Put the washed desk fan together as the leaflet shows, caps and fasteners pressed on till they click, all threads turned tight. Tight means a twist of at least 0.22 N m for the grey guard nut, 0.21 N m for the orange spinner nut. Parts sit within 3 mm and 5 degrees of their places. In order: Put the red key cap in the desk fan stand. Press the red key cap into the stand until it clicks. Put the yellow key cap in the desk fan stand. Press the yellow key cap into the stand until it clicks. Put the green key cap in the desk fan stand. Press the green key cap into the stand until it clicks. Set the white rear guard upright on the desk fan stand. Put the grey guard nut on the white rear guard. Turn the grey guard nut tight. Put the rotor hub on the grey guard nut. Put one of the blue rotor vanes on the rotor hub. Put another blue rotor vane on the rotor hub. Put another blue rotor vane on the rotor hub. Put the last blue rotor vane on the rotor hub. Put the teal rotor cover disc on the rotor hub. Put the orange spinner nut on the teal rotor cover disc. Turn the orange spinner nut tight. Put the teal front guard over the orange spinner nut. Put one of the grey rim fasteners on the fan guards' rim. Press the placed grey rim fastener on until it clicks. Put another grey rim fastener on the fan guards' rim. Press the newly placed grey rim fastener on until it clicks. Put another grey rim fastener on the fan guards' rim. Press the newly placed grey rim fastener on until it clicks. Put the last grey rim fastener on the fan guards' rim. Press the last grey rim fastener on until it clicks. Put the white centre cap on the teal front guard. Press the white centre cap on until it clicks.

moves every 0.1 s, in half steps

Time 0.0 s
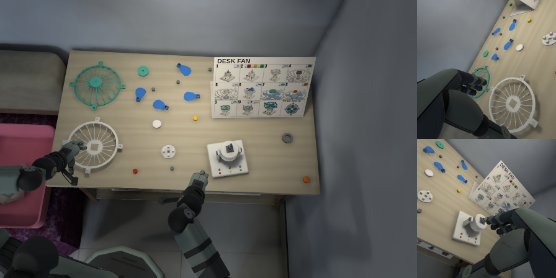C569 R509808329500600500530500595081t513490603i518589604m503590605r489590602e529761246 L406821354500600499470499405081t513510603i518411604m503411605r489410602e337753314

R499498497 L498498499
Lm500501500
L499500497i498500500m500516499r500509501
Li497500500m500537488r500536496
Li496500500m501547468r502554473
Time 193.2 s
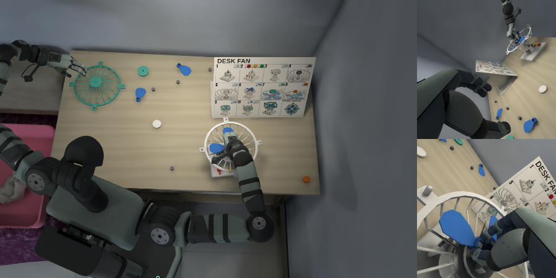C569 R540852383498600501489499599006t513525604i514549605m506538552r491536547e558786293 L396815436539592499408539501052t512493604i520428605m505428605r492466555e329790379

hold
hold
hold
hold
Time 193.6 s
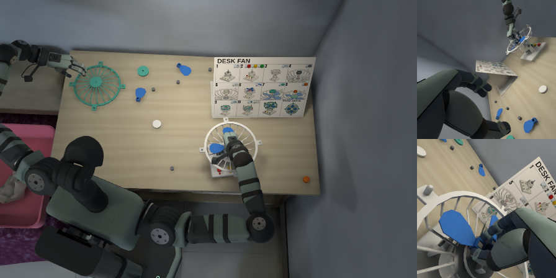C569 R540852383498600502488498599006t513525604i514549605m506538552r491536547e558786293 L396815436539592499408539501052t512493604i520428605m505428605r492466555e329790379

Rt502508498i501493498
Rt500503499i500498499
Rt500499500i500501500
hold
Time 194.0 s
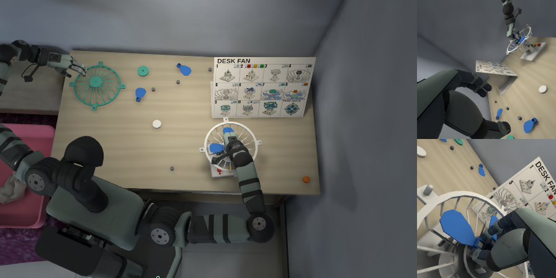C569 R540852383498600502488498599007t513525604i513550605m506538552r491536547e558786293 L396815436539592499408539501052t512493604i520428605m505428605r492466555e329790379

Rt500499500
Rt500499500i500501500
Rt500497500i500503500
Rt500496500i500504500
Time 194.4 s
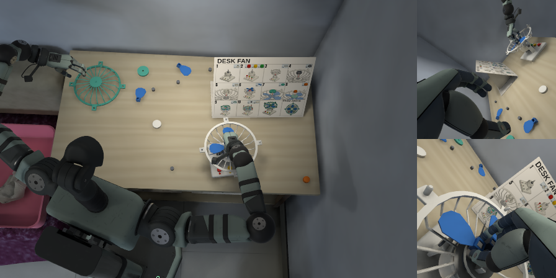C569 R540852383498600502488498599010t513523604i514552605m506538552r491536547e558786293 L396815436539592499408539501052t512493604i520428605m505428605r492466555e329790379

Rt500497500i500504500m500500501r500500501
Rt500499500i499504500m500499504r500499504
R501494498m500498506
R502472497503496499500t500497500i499505500m500499506r500499505
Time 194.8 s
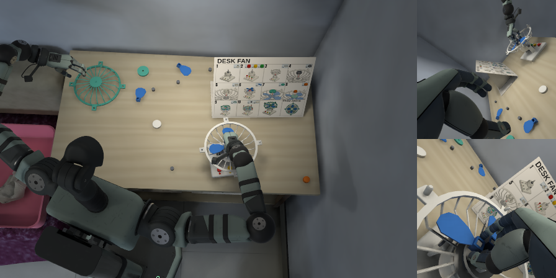C569 R540852383498600502488498599014t513520604i513557605m506537556r491535550e558786293 L396815436539592499408539501052t512493604i520428605m505428605r492466555e329790379

R503446495506488501500t500493500i500508500m500500503r500499504
R510426487514472504500t500490500i500510500m500500502r500499504
R519416481523456505500t500489500i500511500m500500503
R525416475528448508500i500508500
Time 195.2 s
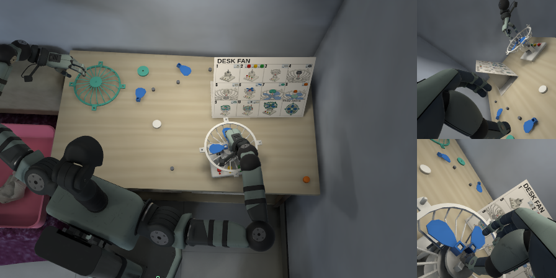C569 R542838382495599511470488595028t512511604i513567605m506536560r491534555e558788285 L396815436539592499408539501052t512493604i520428605m505428605r492466555e329790379

R527422475528446512500
R528424477524448515500
R527426479521450515500
R524434480516460512500
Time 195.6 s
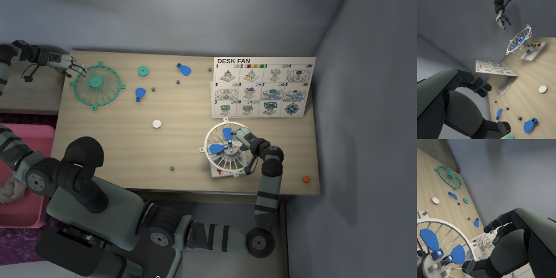C569 R548822377479595525440467573035t512507604i513572605m506537562r491534555e557788283 L396815436539592499408539501052t512493604i520428605m505428605r492466555e329790379

R518448483511472509500
R507470488506486506500
R501490494
hold
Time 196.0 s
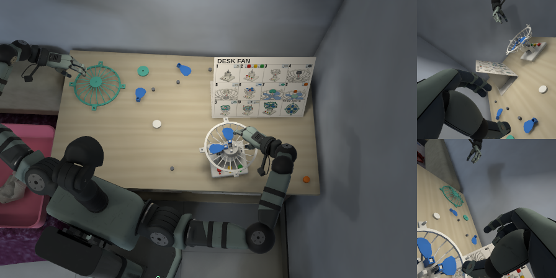C569 R550815375471592527432461563035t512507604i513572605m506537562r491534555e557785285 L396815436539592499408539501052t512493604i520428605m505428605r492466555e329790379

R499500497500500500500
hold
Lt500502501i499497501m500504499
Lt500507501i497491501m499517492
Lt501513500i495487499m499529477
